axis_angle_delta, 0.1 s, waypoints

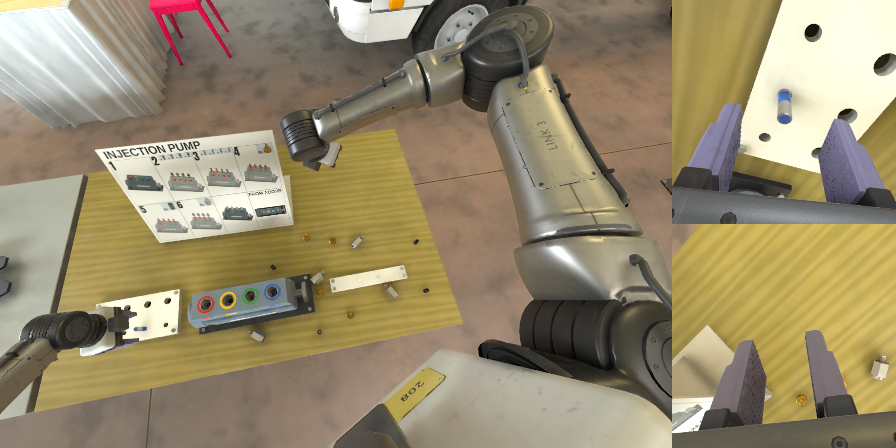R 553 -241 268, 24 -42 -87, -86 -50 0, 33. L 510 430 80, 0 0 -100, 97 -23 0, 59. Base. Camera 207 -33 784, 31 -22 -93, -57 -82 0

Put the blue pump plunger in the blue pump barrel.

right position: 0.1 0.1 -0.1
left position: 0.0 -0.1 0.0; rotation: 0.53 -0.83 0.15 0.2
base: 0.0 0.0 0.0
